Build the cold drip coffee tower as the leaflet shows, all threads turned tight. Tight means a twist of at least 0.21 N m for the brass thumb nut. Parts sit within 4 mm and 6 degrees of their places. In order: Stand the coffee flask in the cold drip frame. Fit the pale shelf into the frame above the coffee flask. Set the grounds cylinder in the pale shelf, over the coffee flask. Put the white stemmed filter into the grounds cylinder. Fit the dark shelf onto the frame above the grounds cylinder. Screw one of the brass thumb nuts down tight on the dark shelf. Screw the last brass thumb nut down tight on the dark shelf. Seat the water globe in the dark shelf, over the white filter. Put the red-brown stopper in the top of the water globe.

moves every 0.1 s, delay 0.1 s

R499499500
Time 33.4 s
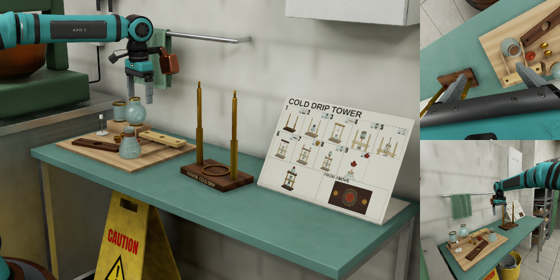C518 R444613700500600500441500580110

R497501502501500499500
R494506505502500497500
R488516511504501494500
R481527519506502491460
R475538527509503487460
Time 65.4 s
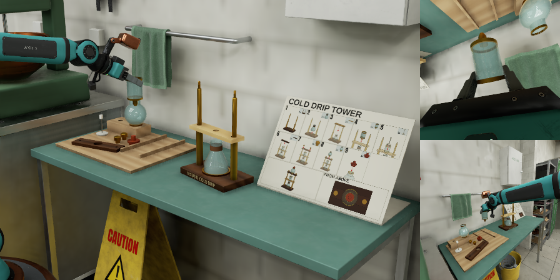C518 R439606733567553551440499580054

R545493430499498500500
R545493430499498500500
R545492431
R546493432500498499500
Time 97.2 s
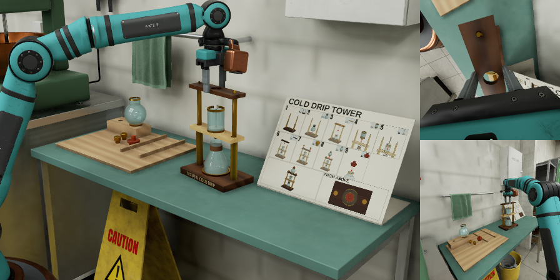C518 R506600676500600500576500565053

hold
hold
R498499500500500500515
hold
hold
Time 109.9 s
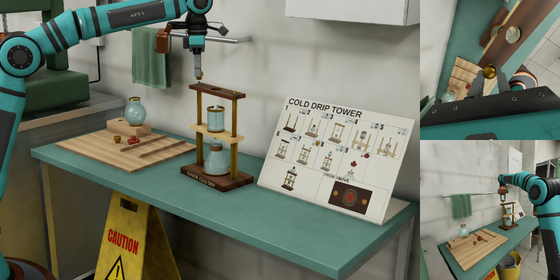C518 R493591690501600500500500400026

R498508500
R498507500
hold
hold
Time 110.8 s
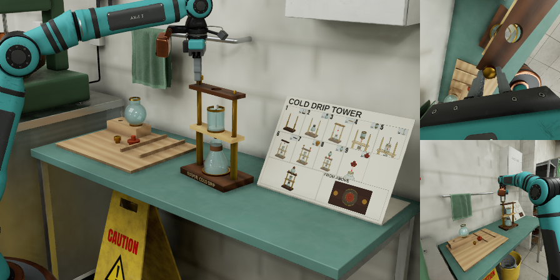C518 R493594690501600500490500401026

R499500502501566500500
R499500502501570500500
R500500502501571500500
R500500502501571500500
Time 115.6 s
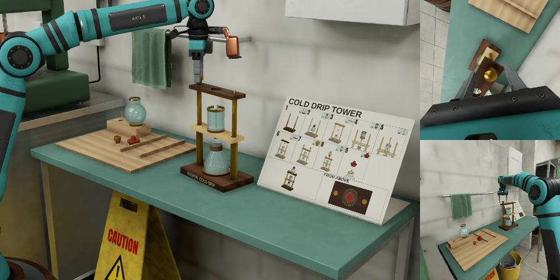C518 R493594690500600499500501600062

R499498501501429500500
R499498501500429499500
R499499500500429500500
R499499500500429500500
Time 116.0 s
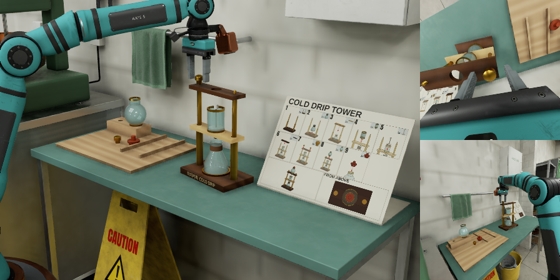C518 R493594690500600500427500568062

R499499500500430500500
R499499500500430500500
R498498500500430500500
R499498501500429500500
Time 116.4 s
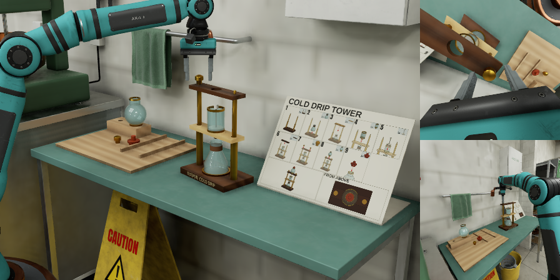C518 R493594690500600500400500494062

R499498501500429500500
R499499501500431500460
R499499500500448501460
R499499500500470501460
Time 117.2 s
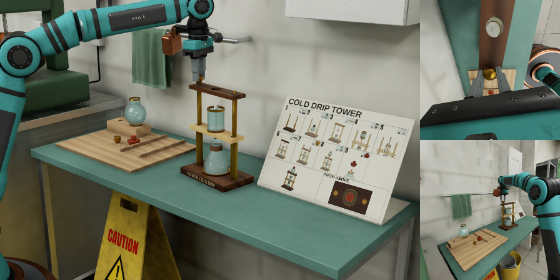C518 R493594690500600500449500414026

R498499500500560500500
R498499500500568500500
R498499500500570500500
R498499500500570500500
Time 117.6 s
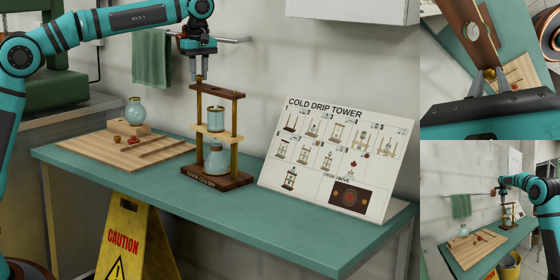C518 R494594691500600500407500462026

R498499500500571500500
R498499500500571500500
R497499500500571500500
R497499500500571500500
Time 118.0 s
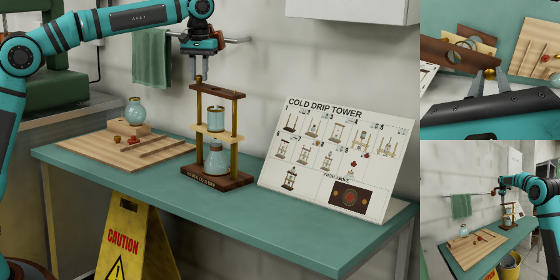C518 R494594690500600500409500542026

R497499500500571500500
R497499500500571500500
R497499501500571500500
R497499501500571500500
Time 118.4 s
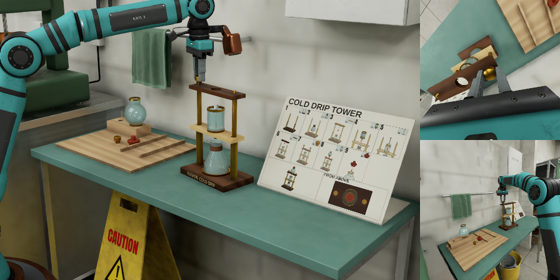C518 R494594690500600500468500595026

R497499501500571500500
R497499501500570500500
R497499501500570500500
R497499501500571500500
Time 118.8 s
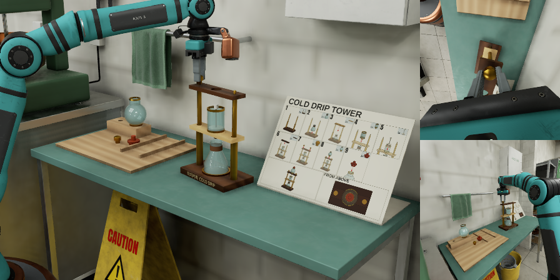C518 R494594690500600499547500588026

R497499502501571500500
R498499502501571500500
R498499502501571500500
R498499502501571500500
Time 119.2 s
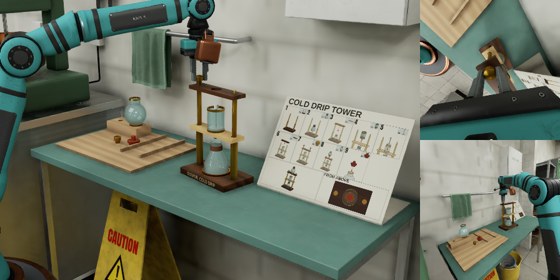C518 R494594690500600499596500526026

R498499502501571500500
R498499502500570500500
R498499502500556500500
R499499502500535500500
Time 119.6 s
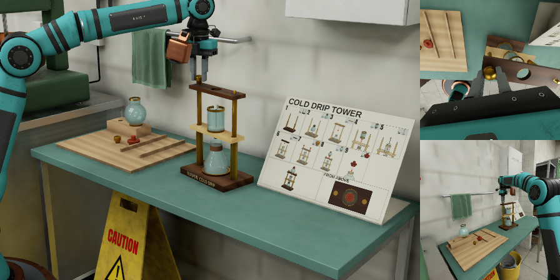C518 R494594690499600500585500448026

hold
hold
hold
hold
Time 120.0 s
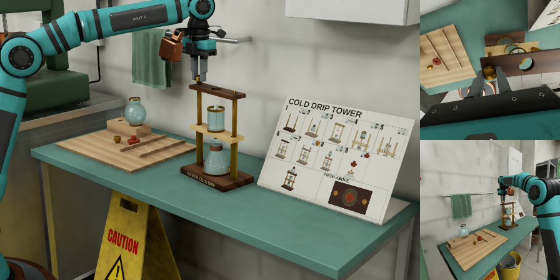C518 R494594690499600500573500431026

R499499501501482499536
R499499501501465499500
R498498501501446499500
R497497500500437500500
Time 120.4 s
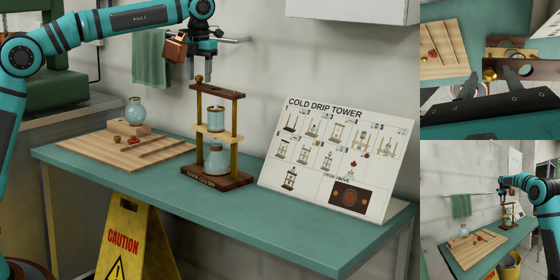C518 R494595691500600500586500449062

R498498500500432500500
R498499500500430500500
R499499500500429500500
R498498500500429499500
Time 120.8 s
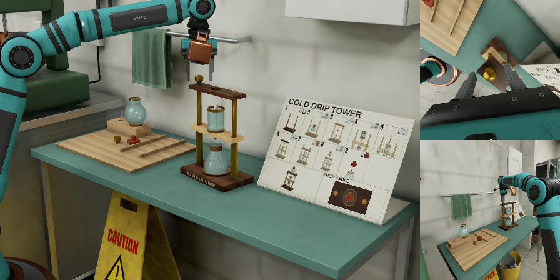C518 R494595690499600500597501524062

R498498500500429499500
R498499500500429499500
R498499500500429500500
R498499500500429500500
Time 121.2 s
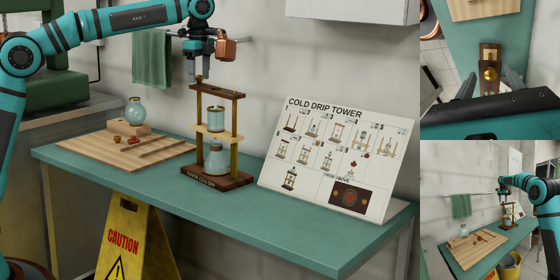C518 R494594690500600500549501587062

R499498500500430500500
R498498500501430500500
R499498500501430500500
R498499500501429500500
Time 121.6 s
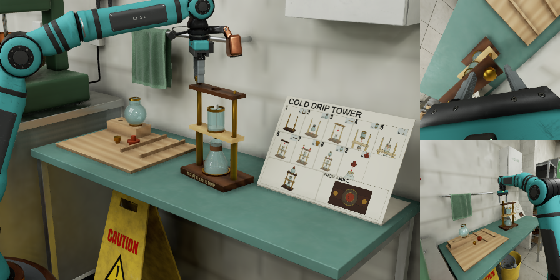C518 R494594690500600500470500595062

R499499500500429500500
R498498500500429500500
R499498501500429500500
R498498501501429500500
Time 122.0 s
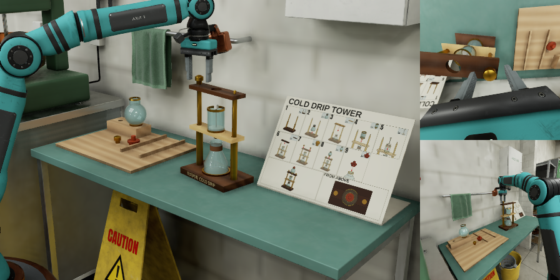C518 R494594690500600499410500543062

R498499500501429500500
R498499500500430500500
R499499500500430500500
R499498500500430500500
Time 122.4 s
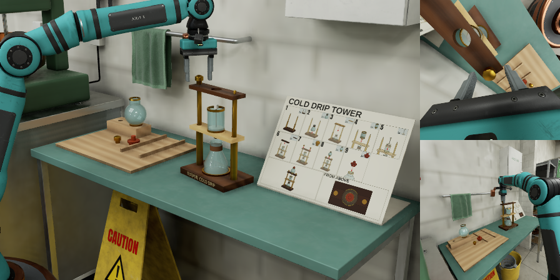C518 R493594690500600500407500464062

R499498500500429500500
R499498500500430500460
R498499501500447500460
R499499501500470500460
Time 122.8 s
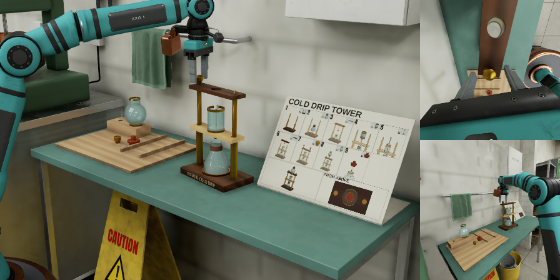C518 R494594690500600500461500408050

R498499500500489500461
hold
hold
R498498500500502500500
R498498500500519500500
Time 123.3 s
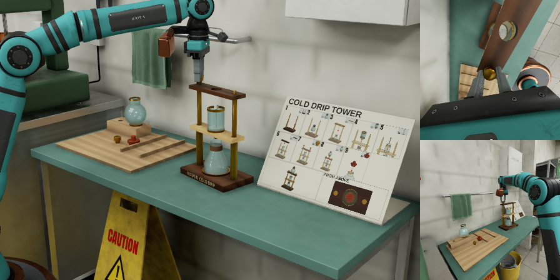C518 R494594690500600501478501403026

R498499500500540500500
R498499500500559500500
R498499500500568500500
R498499500500571500500
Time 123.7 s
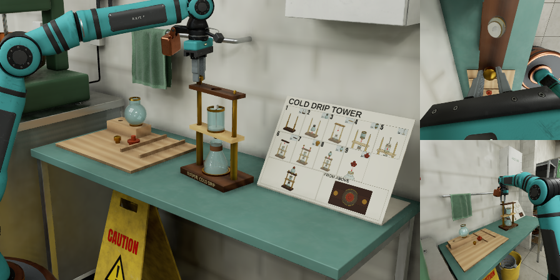C518 R494594690500600500445501416026

R498499500500571500500
R498499500500571500500
R498499500500571500500
R498499500500571500500
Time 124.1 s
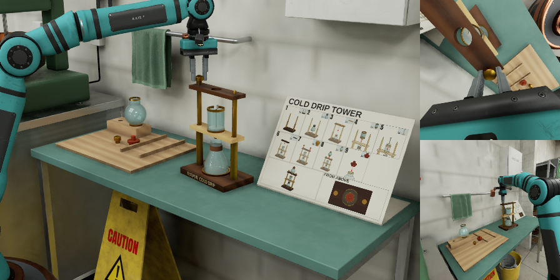C518 R494594690501600500402501482026

R497499500500571500500
R497499500500571500500
R497499501500571500500
R497499501500571501500
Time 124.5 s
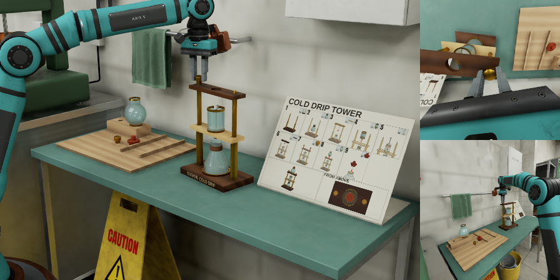C518 R494595690501600500419501559026

R497499501500572501500
R497499501500572500500
R497499501500571500500
R497499501500571500500
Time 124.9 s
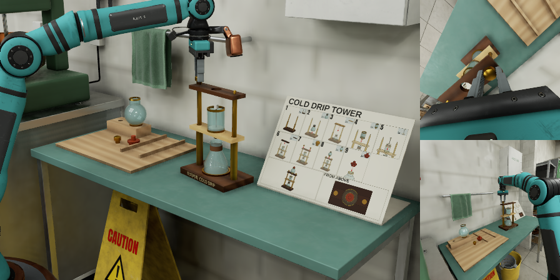C518 R494595690500600500488500599026

R497499501501571500500
R497499501501571500500
R498499501501571500500
R498499501501571500500
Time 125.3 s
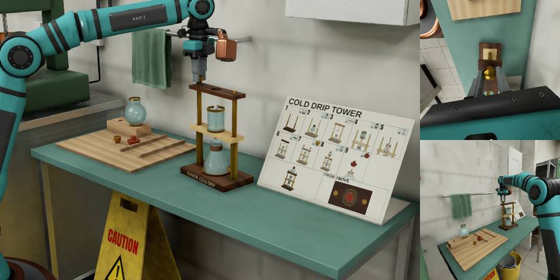C518 R494595690500600500564500577026

R498499501501571500500
R498499502501571500500
R498499502500571500500
R498499502500557500500
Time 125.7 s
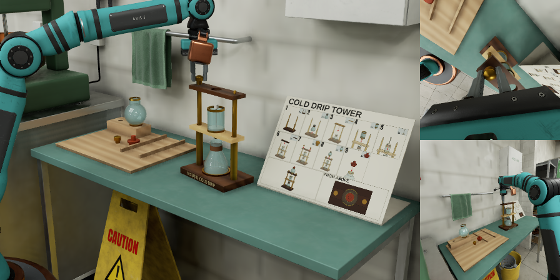C518 R494595690500600500600500506026

R498499502500535500500
R498499501501515500500
hold
hold
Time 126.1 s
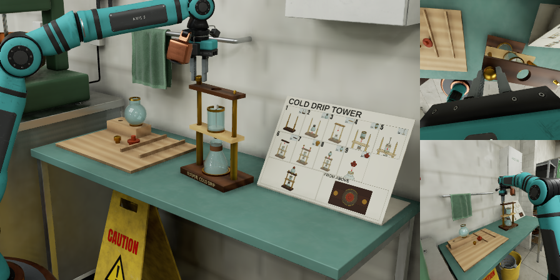C518 R494595690500600500591500458026

hold
R498498502500483500536
R498498502500466500500
R499498501500447500500
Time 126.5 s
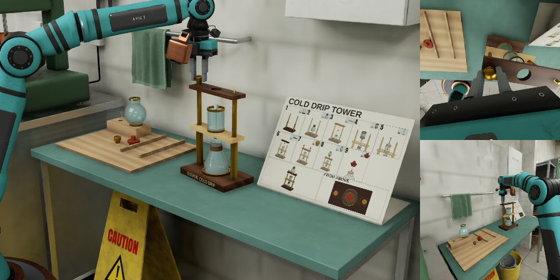C518 R494595690500600500591500459036

R499499500501437500500
R498499500501432500500
R498499500500430500500
R498498500500429499500
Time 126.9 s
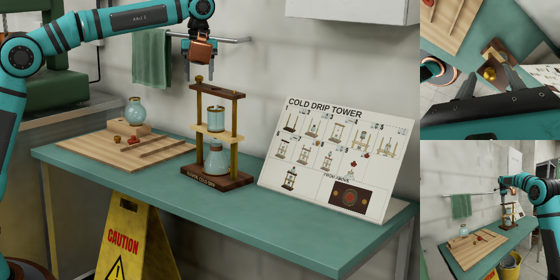C518 R494595690499600500597501524062

R498498500500429499500
R498498500500429500500
R498499500500429500500
R499499500500429500500
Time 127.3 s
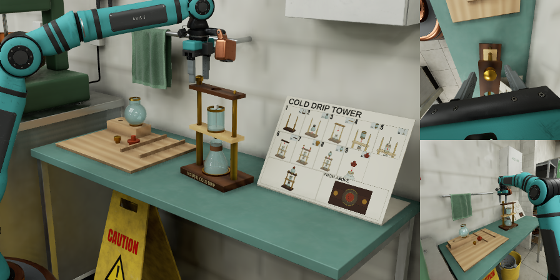C518 R494595690500600500549500587062

R499499500501430500500
R499498500501430500500
R498498500501430500500
R498498500500429500500
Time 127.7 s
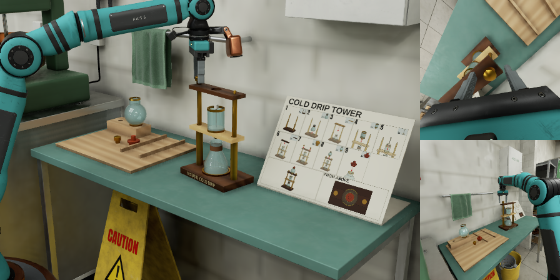C518 R494595690500600500471500596062

R498499500500429499500
R499499500500429500500
R499499500501429500500
R499498500500429500500
